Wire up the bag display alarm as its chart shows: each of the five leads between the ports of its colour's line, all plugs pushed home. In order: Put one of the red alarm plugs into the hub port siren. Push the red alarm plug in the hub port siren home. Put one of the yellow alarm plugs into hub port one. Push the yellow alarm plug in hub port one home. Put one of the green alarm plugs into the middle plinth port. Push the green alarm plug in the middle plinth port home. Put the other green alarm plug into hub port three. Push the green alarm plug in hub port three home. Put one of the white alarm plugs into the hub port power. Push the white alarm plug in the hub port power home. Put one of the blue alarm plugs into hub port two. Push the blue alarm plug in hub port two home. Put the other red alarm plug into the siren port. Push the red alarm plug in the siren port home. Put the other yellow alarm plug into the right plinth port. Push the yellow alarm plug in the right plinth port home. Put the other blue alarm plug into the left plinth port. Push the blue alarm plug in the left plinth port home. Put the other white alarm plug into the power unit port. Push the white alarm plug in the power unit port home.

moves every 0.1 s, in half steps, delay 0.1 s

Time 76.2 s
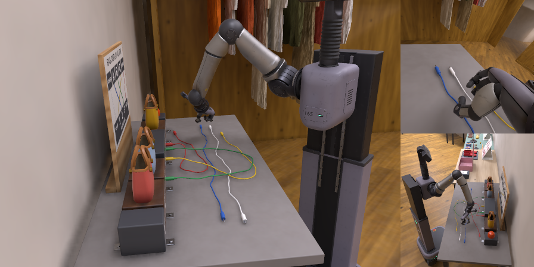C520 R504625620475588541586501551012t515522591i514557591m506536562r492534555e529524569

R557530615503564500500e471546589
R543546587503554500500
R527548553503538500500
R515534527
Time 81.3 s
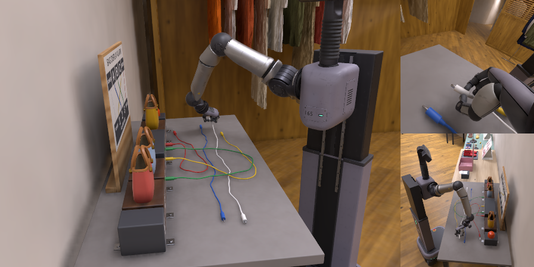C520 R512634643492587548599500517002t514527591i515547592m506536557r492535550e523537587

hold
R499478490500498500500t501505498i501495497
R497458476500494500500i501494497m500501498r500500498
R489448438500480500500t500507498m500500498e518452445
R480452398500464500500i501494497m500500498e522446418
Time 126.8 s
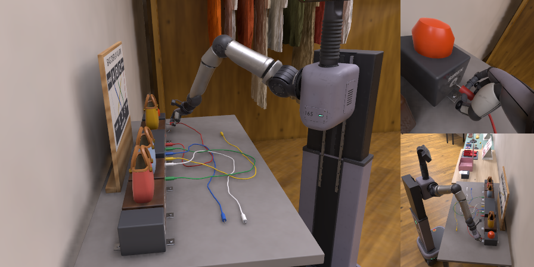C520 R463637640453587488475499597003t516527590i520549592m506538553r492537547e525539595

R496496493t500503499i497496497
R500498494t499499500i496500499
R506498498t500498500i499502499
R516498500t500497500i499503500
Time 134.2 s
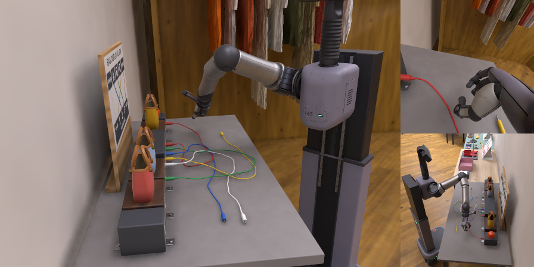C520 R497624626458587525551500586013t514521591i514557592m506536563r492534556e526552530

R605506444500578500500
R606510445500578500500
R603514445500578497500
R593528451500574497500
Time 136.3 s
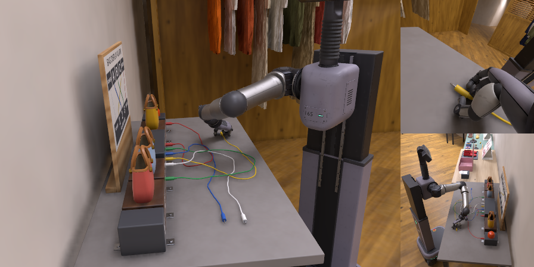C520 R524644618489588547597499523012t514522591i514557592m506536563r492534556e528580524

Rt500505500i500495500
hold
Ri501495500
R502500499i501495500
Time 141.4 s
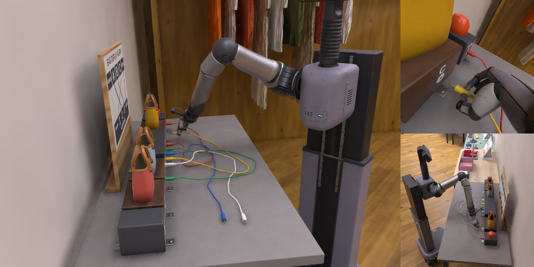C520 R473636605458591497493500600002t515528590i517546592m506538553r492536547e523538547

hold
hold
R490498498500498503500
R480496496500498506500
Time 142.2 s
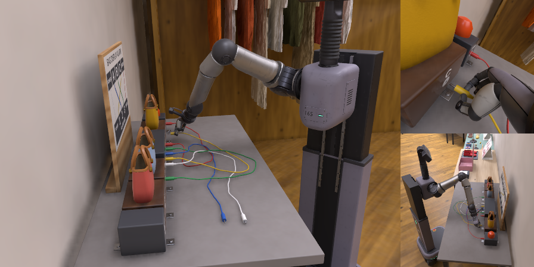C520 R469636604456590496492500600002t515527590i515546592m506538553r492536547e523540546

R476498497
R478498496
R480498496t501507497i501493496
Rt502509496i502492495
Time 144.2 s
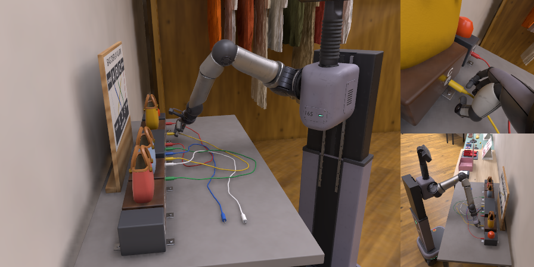C520 R469636604455589497492500600010t514523590i515556591m506536560r492534553e523540547

R503498500t501505500
Ri501495500
Ri500495500
Ri500495500
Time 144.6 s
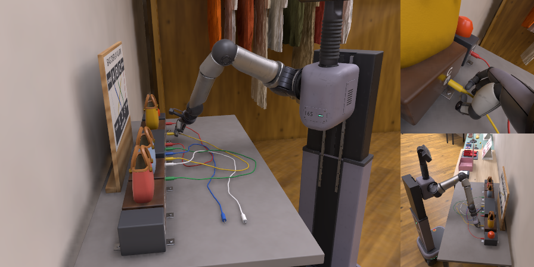C520 R470636604455589497492500600003t515528590i515550592m505536562r492534556e523540547

Rt500501500i501495500
Rt500502500i501495500
Rt500503500i501495500
Rt500504500i499500500
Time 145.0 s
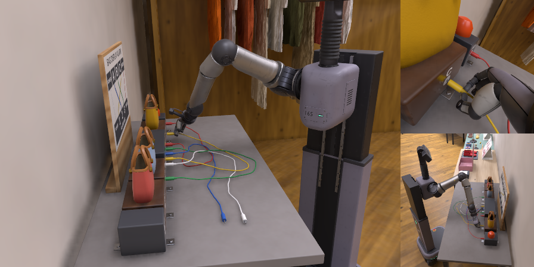C520 R470636604455589497492500600000t515529591i516545592m505536562r492534556e523540547

Rt500501499i500498498
Rt501505497i501493496m500501499r500500498
Rt501508495i502490494m500500497
Rt501509495i502490494r500500497
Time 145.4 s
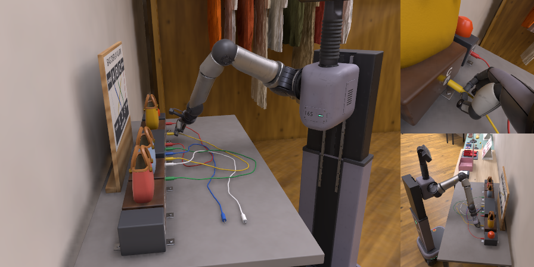C520 R470636604455589497492500600000t515531590i516545591m505536561r492534554e523540547

Rm500500497
R500498500r500500498
Rt501506497i501493496m500500497r500500498
Rt500503499i500495498r500500498
R496496498m500500497r500500498
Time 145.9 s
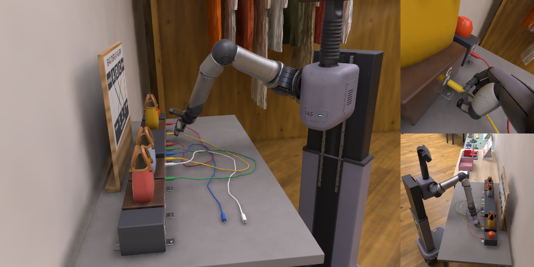C520 R470636604455589497492500600000t515531590i516544592m505536556r492534551e523540547

R490496498r500500498
R485496495t500505498r500501498
R481496493i501494497m500501499
R477498491t502507497i502493496m500501499r500501499
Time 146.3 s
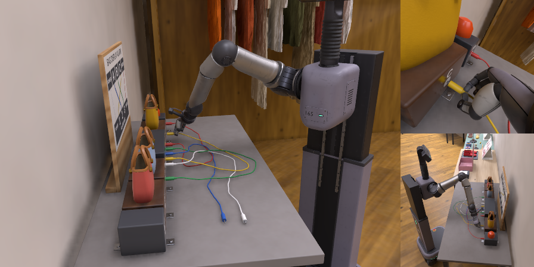C520 R469636604456590497493500600000t513530590i516545592m505537554r492535549e523541546

R472498492i502492495m500501499r500501499
Rt502509496i501491494
R481498493i499490493r500501499
R490496495t502510495i500490494
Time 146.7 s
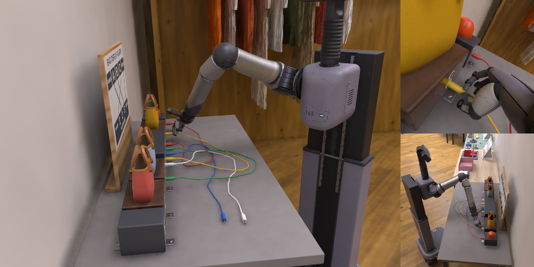C520 R468636604456590497493500600000t514531590i517545592m505538553r492536547e522543544

R500498497m500500499
R503498497
R506500498
hold
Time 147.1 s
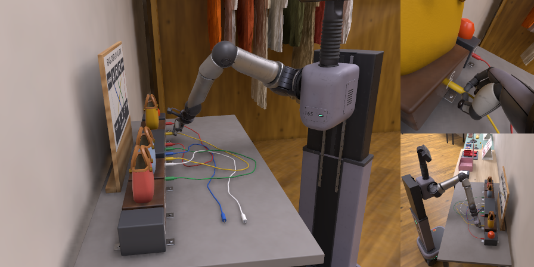C520 R468635604455589497492500600000t513531590i516545592m505538552r492536547e522541546

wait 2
Rt502508496i502491495
Rt501506497i501493496
Rt501502498i501497497m500500502r500499501
R502496499t501496500i500506499m500499506r500499504
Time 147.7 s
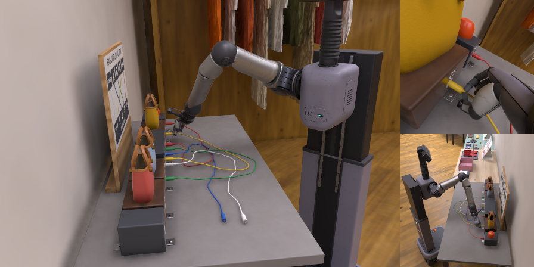C520 R468636604455589497492500600000t514531590i516545592m505538553r492536547e522541546

Rt500491502i498512500m500500506r500497506
Rt500491501i498512500m500499507r500498506
Rr500499505
Ri500502500m500500503
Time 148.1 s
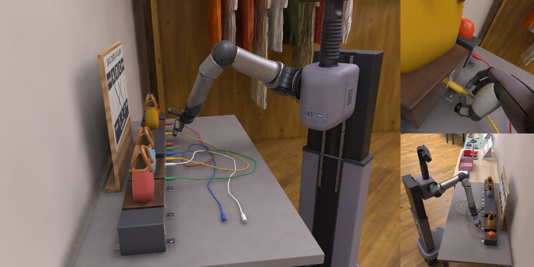C520 R468635604455589497492500600011t514523591i514556591m505536560r492533554e523540546

hold
R504496499
R510480499
R514464501500494500500
R517456501500478500500
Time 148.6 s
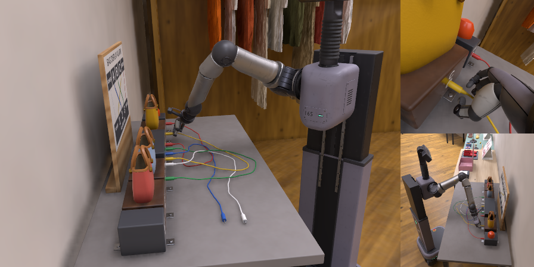C520 R468634604455589497492500600013t514521591i514557591m505537562r492534556e524538546

R518458500498458501500
R519466497498442501500
R518472493497432503500
R517476486498430504500
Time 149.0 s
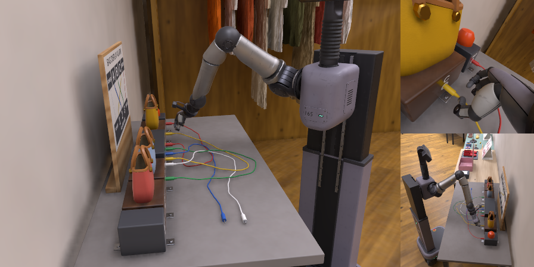C520 R471628604457589488472500596013t514521591i514557591m505537562r492534556e529525567

R518478481498430504500e554466636
R520480477498430504500e552480611
R520484477497430503500e547488594
R522486476498428501500e537494574
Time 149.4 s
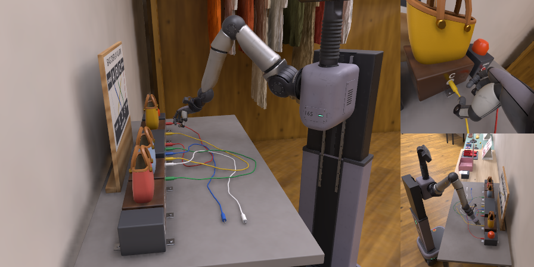C520 R474624601463588472438499579013t514521591i514557591m505537562r492534556e537520586

R522488476498430501500e525498547
R520490475498430501500e512502526
R522492473497430500500e503506516
R522494470497428500500e492508507
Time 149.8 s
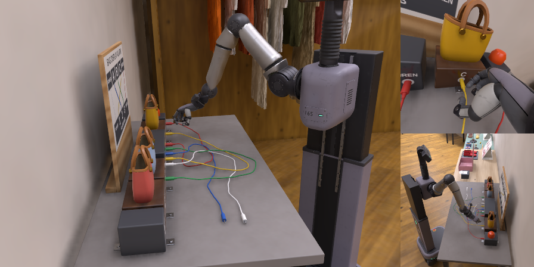C520 R477623597475588459414499551013t514521591i514557591m505537562r492534556e540520592

R522496473499432498500e485510495
R520498480499450498500e484510490
R512498487499470498500
hold
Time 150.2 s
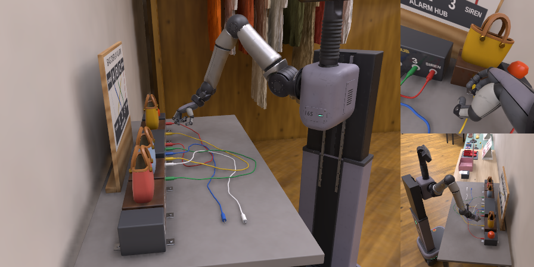C520 R480622594490587452402500520013t514521591i514557591m505537562r492534556e538521591

R503498497
hold
hold
hold
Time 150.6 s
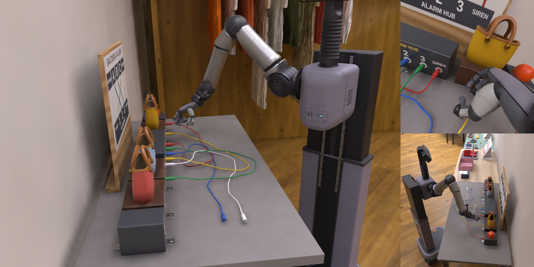C520 R481622593492587452401500517013t514521591i514557591m505537562r492534556e538521591

B503505503
B508513508
B514522513
B519530519
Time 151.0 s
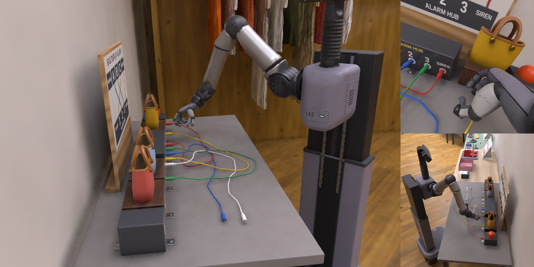C520 R481622586493587451401500515013t514521591i514557591m505537562r492534556e539521584

B524539524
B528546528
B531552531
B533556535
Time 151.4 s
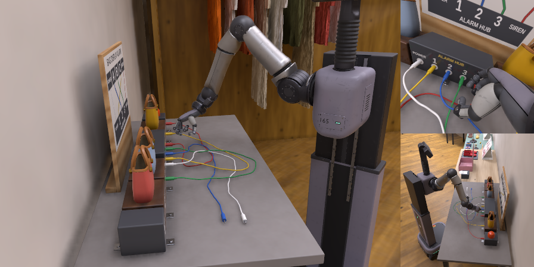C520 R484622554496587451400500507013t514521591i514557591m505537562r492534556e542521557

B535560537
B536561537
B536561537
B535559536
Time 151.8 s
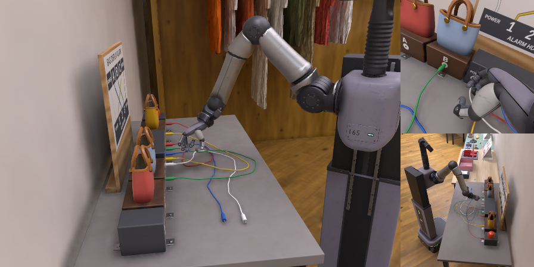C520 R493622511502587451400500496013t514521591i514557591m505537562r492534556e550521520

B533556534
B531551531
B527545528
B523538524
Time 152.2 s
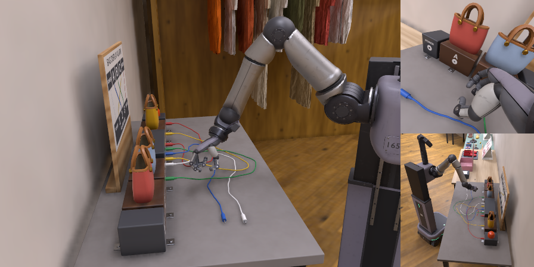C520 R504622474506587451401500487013t514521591i514557591m505537562r492534556e559521489

B518530519
B513521513
B508512508
hold
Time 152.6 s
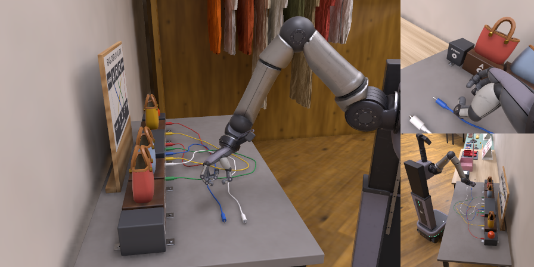C520 R510622458508587452401500483013t514521591i514557591m505537562r492534556e565521476

hold
hold
hold
hold
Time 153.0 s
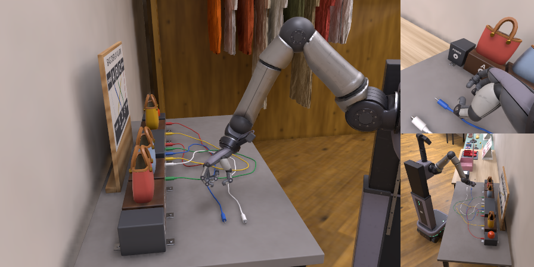C520 R510622459508587451401500483013t514521591i514557591m505537562r492534556e565521476

hold
hold
hold
R505518490e487512488
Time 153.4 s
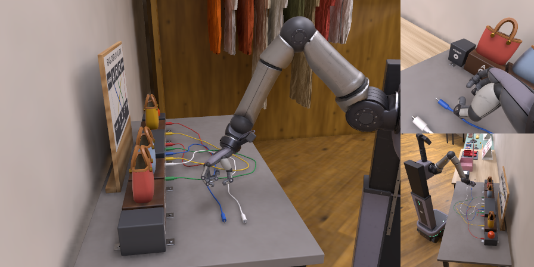C520 R510622459508587452401500483013t514521591i514557591m505537562r492534556e565521476

R508540482e472526474
R512568471e455546457
R511586467e446562446
R511590467501498502500e446570449
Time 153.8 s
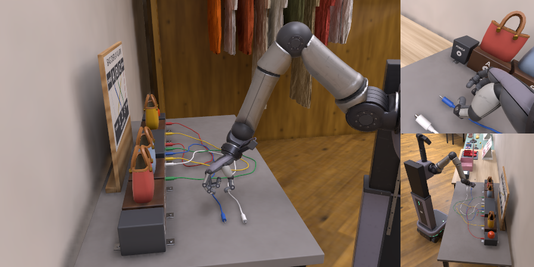C520 R511630455509587452402500483013t514521591i514557591m505537562r492534556e559527470

R510586472e451568468
R508570482
R506552492
R503530497
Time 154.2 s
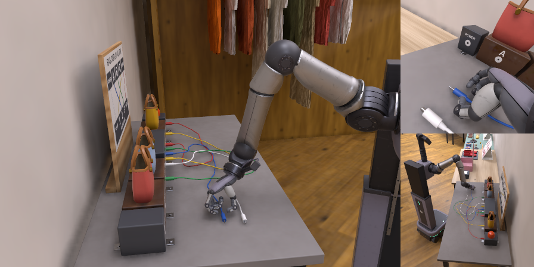C520 R512641452509587452402500482013t514521591i514557591m505537562r492534556e554535466

hold
hold
Rt500504500i500496500
Rt500505500i500495500
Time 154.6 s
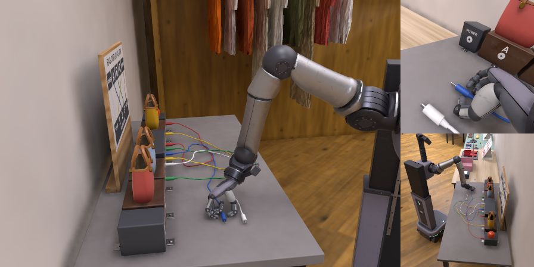C520 R512644452508587452402500482012t514522590i514556591m505537562r492534556e552538467

Ri500495500
Ri501495500
Ri501495500
Rt500502500i501495500
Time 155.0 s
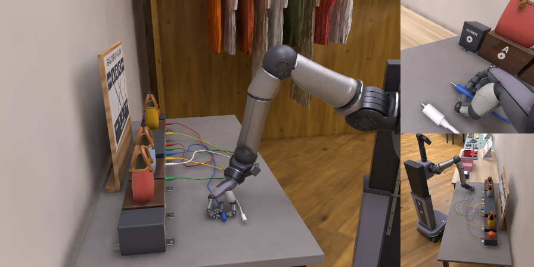C520 R512644452508587452402500482005t515526590i515551592m505537562r492534556e552538467

R502500499t499503500i500495500
Rt500499500i500499500
Rt500503499i501496498m500500499r500500499
Rt500506498i501494497m500500497r500500497
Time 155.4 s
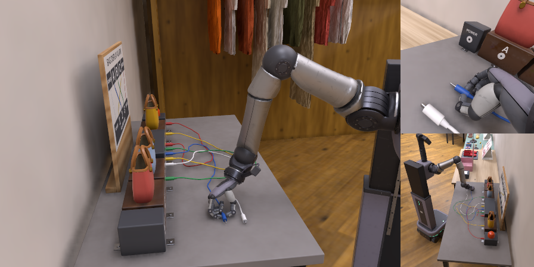C520 R512644452508587452402500482003t515526590i516548592m505537562r492534556e552538467

Rt500506498i501494497
Rt500506498m500500497r500500497
Ri501494497m500500497
Rt500505498i501495497r500500498
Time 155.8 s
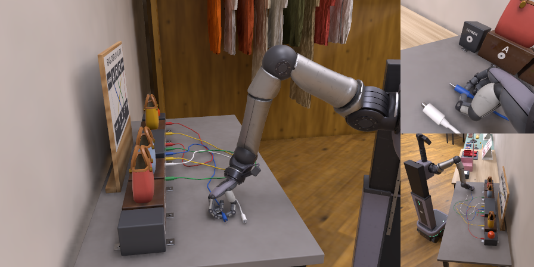C520 R512644452508587452402500482002t515527590i516547592m505537558r492534552e552538467

Rt500506498i501494497m500500497r500500498
Rr500500498
R502498499t500505498i500495497m500500498r500500498
R502484499t500506498m500500498r500501498
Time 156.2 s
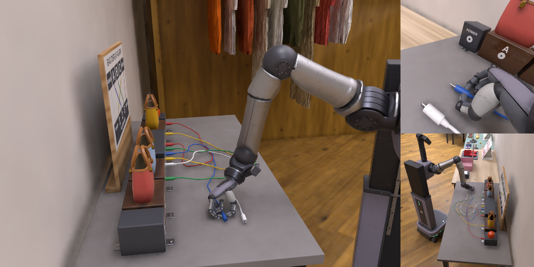C520 R512644452508587452402500482002t515527590i516547592m505537555r492534550e552538467

R504468499t500505498
R507448499t500503499i500497499m500501499
R510438499m500500501r500501500
R507448499m500500502r500501501
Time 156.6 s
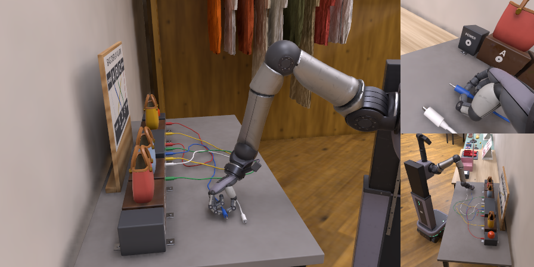C520 R513638452508587452402499482003t514527590i515547592m505537554r492535548e555533465

Rt501503499r500500502
Ri501497498m500500502
hold
hold
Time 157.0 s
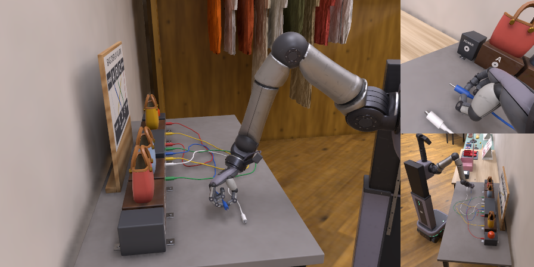C520 R513634452508587452402500482003t515527590i516547592m505537556r492535550e557530464

R503498500
R500496500i500496498
R491484502500504500500t501506498i501494497m500500499r500500499
R481470506500512500500m500500498r500501498
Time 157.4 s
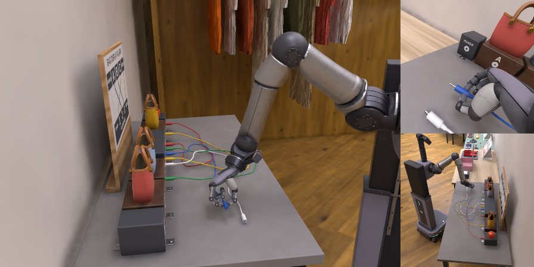C520 R513634452508587452402500482003t515527590i515547592m505537556r492535550e557530464

R474468507502530499500i501494497
R472476508503550500500m500501498r500501498
R472486508503564500500
R471494509503572500500
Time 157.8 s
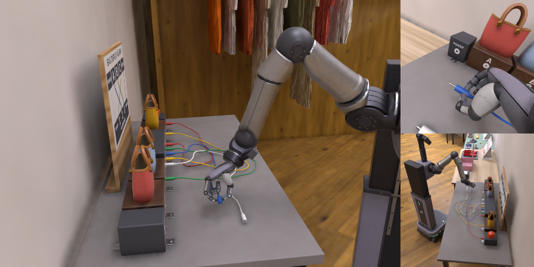C520 R508630453498588452400500503002t515527591i515547592m505538554r492536547e560526461

R471496509503574500500
R471498509503576500500
R474498509504576499500
R472500508503576500500t500506497m500500499
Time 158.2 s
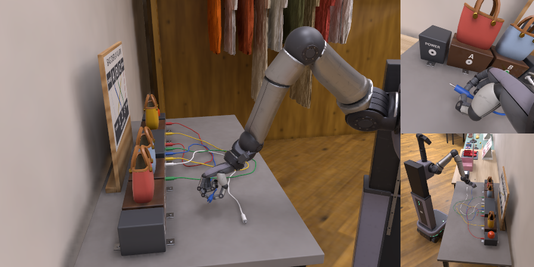C520 R503630455482588457407500537003t515527591i516547592m505538553r492536547e562526452

R472500508502576499500
R471500506502576499500t501508497i502493497
R471502506502576499500t501509497i501492496
R471502504502576499500t501510496i501491495
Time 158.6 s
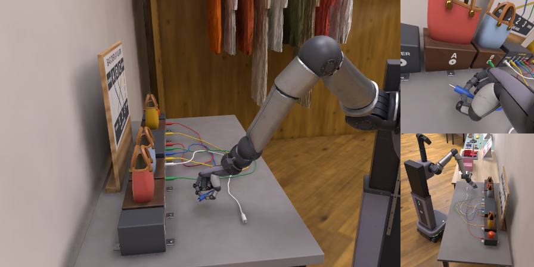C520 R497630457466589470434500575002t514528590i516546592m505538553r492536547e568533432

R471504504502576499500t502511495i502490494
R471504504502576499500t502512494i502489493
R472506501502576499500
R470510499502572499500i502488493e508604448
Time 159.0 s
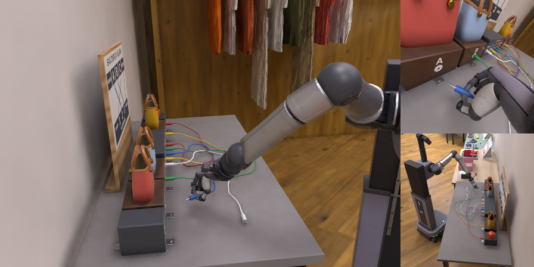C520 R492631459458590486469500595001t514528590i517546592m505538552r492536547e572547417

R465522499500552500500e486592478
R460530503500530500500
R467526505
R480516504
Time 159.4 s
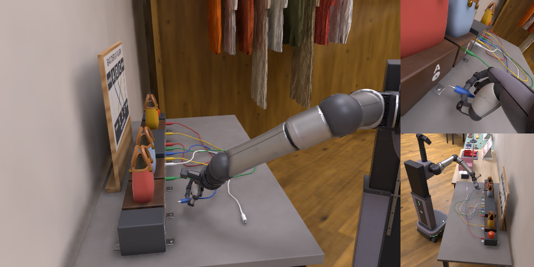C520 R486635459457590496491500600001t514528591i517546592m505538552r492536547e570559415

Rt503509496i500492495
Rt503506497i500495497
hold
hold
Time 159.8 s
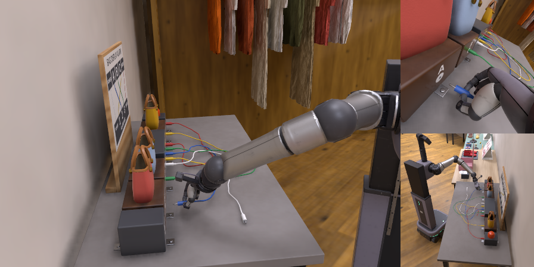C520 R485636459457590496492500600002t515527591i516547592m505538552r492536547e569561415

Rt501506497
R496496498500502500500
R485496497501506502500
R475496495500508503500
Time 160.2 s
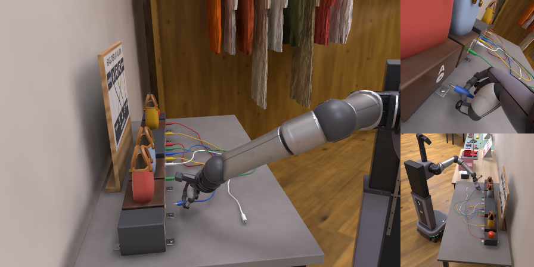C520 R484636459457590497492500600002t515527590i516547592m505538552r492536547e568561416

R470496496
R473498497
R476498497
R477498498
